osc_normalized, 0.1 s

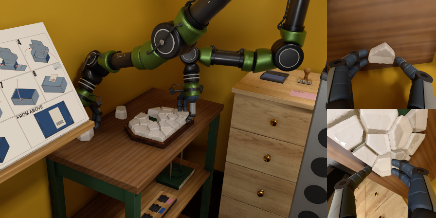R 400 -76 47, 20 -14 -97, 73 -64 24, 40, tips 0 -29 145, 12 28 147, -12 28 146. L 659 212 38, 0 0 -100, 24 97 0, 61, tips 0 40 145, 12 -39 147, -12 -38 147. Base. Camera -119 1072 641, 43 -80 -42, -87 -49 4

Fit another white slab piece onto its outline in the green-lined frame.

[0.000, -0.007, 0.000, -0.017, -0.026, 0.000, 0.58, 0.000, -0.019, 0.006, 0.000, 0.019, 0.006, 0.000, 0.019, 0.006, -0.004, 0.001, 0.005, 0.000, 0.000, 0.000, 0.18, 0.000, 0.000, 0.000, 0.000, 0.000, 0.000, 0.000, 0.000, 0.000, 0.000, 0.000, 0.000]
